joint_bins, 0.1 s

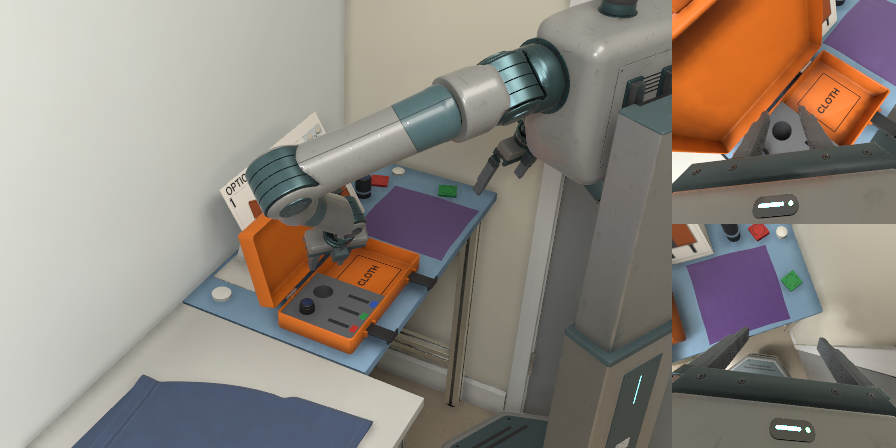R joints -11 -2 -23 135 -15 -101 15, 401 -115 144, 42 0 -91, 0 -100 0, 128. L joints 43 80 -102 125 -2 -36 80, 401 405 110, 52 -16 -84, -28 -96 1, 55. Torso joints 942. Base. Camera -927 1266 1337, 68 -45 -58, -56 -83 0

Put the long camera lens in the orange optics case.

128 128 128 128 128 128 128 255 130 115 132 130 138 108 133 112 128 128 128 128
